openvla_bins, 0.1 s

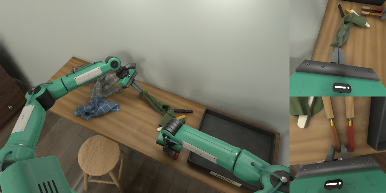R 110 256 943, 0 60 80, 90 35 -26, 21. L -28 -37 1091, 64 62 46, -42 78 -47, 2. Base. Camera 927, 0 -60 -80

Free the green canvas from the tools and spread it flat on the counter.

128 128 128 128 128 128 39 128 128 128 128 128 128 0 128 128 128
